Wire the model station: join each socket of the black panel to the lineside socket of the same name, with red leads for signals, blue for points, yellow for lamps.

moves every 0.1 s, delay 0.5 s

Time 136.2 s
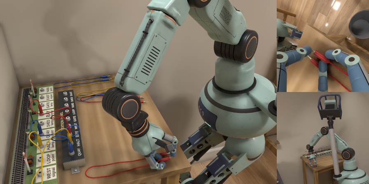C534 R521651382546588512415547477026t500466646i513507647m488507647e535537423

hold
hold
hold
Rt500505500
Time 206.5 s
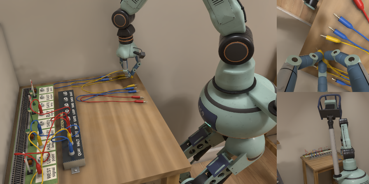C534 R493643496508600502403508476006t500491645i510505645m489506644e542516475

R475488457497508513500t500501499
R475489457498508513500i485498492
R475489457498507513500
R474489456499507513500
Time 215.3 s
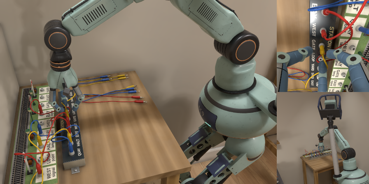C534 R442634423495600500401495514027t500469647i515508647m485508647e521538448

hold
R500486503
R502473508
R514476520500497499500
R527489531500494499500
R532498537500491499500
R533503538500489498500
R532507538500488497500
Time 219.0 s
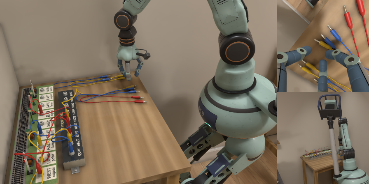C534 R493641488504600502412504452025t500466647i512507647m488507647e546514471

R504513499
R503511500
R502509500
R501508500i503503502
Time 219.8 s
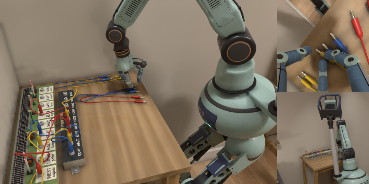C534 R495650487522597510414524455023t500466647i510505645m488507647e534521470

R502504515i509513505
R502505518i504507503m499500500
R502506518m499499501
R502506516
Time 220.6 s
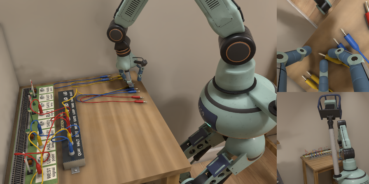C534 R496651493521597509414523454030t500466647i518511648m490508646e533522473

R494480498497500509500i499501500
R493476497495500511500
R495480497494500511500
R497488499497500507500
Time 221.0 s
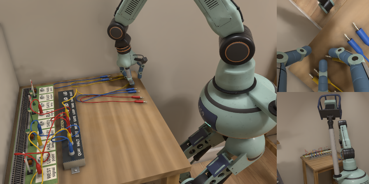C534 R496651498522597510414524454030t500466647i519511649m489507647e533522475

R499496500499500503500
R499500500
hold
Ri502503500m497502500
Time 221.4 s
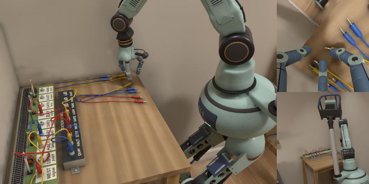C534 R494644497510599505412512454031t500466647i519513649m488507647e541517474

Ri498498498
Ri497496498
Ri496495498
hold
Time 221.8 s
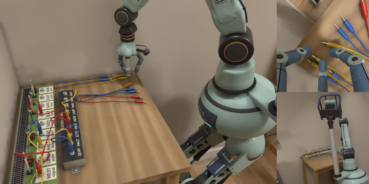C534 R493641497503600502412504453031t500466647i519513649m488507647e545515474

hold
hold
hold
hold
hold
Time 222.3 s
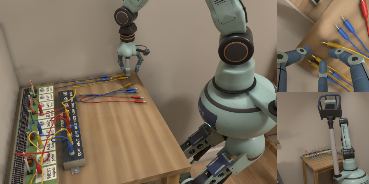C534 R493641497504600502412504454031t500466647i517510648m486509647e545515474

R497503491500494500500
R494506484500487499500
R493510482500484499500
R494513485500485500500
R497516492500488501500
R499517497500491500500
R500514499500495500500
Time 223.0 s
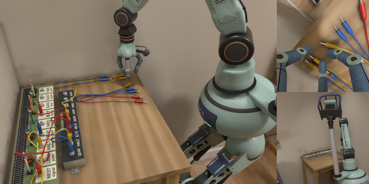C534 R492642494504600502415504448030t500466647i515509647m485509647e544515473

R500511500
R500508500
R500506500
R500506500
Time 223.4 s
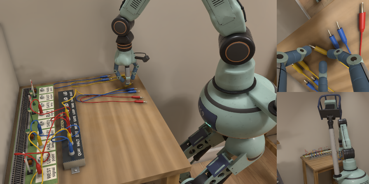C534 R490648489503600503427505432030t500466647i515509647m485509647e540517472

R500506500
hold
Rt500499500
hold
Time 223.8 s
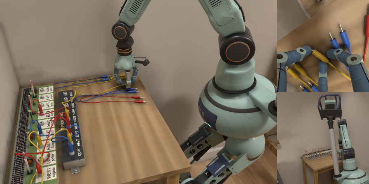C534 R490652489504600503429505429030t500465647i515509647m485509647e537520473

Ri501502501
hold
Ri499501501
Rm501501501
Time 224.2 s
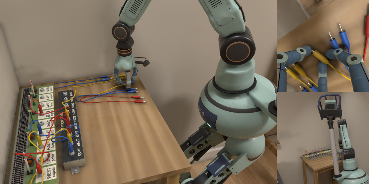C534 R490653489503600503429504429029t500466646i515508646m485508646e536520473

Rt500498501
Ri500502501
Ri501502501
Ri502502501m499502500
hold
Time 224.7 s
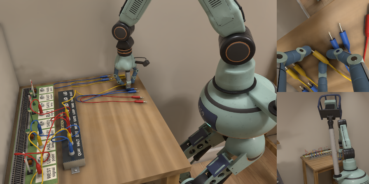C534 R490653489503600503429504429029t500465646i515508646m485508646e536520473

hold
hold
hold
R499504500504502495500i502501501m500501500
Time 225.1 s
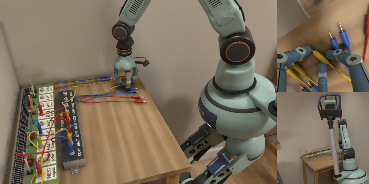C534 R490653489503600503429504429028t500465647i514508646m486508646e536520473

R498503499508503490500
R498503499510503488500i501500501
R498503500511504488500
R498503501511504488500
R498503501511504488500
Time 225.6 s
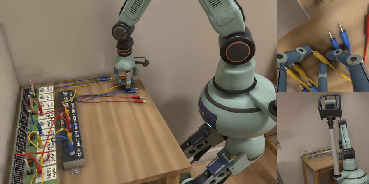C534 R490653489503600503429504429029t500465647i513509646m486508646e536520473

R498503501511504488500
R498503501511504488500
R498503502510504487500
R499503501510504488500
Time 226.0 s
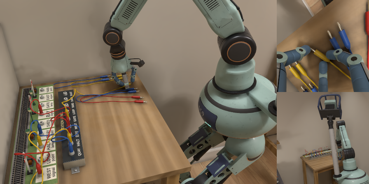C534 R489652489519597516428525435029t500464647i513508645m487509645e531524470

R500503501507502492500i501501501
Rm499501501
Ri501502501
R501502501
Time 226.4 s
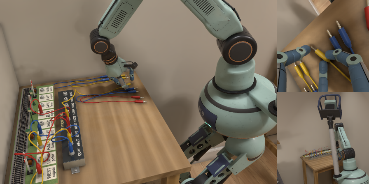C534 R488652489537588529431547444028t500464647i513507645m488508644e523532467

hold
Rt500506500i498501502m500500503
hold
R501502501500500500500t500507499i500502501m496503502
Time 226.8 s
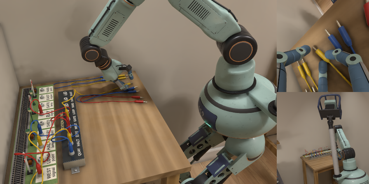C534 R488652490548580535436559451027t500464647i513506645m488507644e517538466

Rt500507499i502504501
Rt500506499m496504501
Rt500505500
Rt500504500
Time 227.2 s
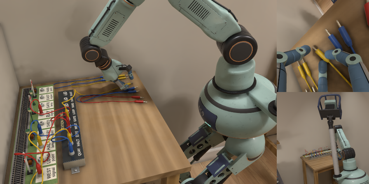C534 R488652490548580535436559451026t500465647i513505645m488506644e517538465

Rt500504500
Rt500505500
Rt500505500
Rt500504500
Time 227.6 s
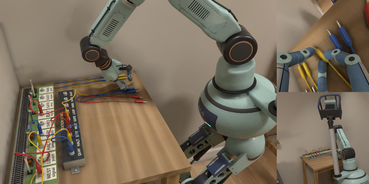C534 R488652490548580535436559451019t500474646i512505645m487506645e517538466

Rt500505500
Rt500505500
hold
Rt500505500
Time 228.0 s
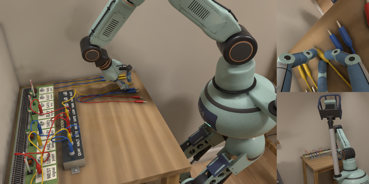C534 R488652490548580535436559451015t500480646i512505645m487506645e517538466

Rt500503500i502503501
Rt500502498i497500499m502500500
Rt500503498i495499498m504499499
Rt500504498i494498498m505499499
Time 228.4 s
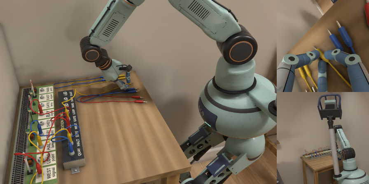C534 R488652490548580535436559451011t500485646i512505645m487506645e517538465

R501500501498500503500
R501500501496500506500
R502499502494500509500
R503499503492500511500
R503497503491500512500
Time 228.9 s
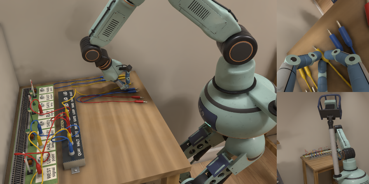C534 R488652490548580535436559451008t500489645i511505645m488505644e517538466

R504496504491501513500
R504494504490501513500t500503499i495499498m504498498
R505491504490500513500t500503499i494498498m505498498
R505489503490500514500i493497497m506497497
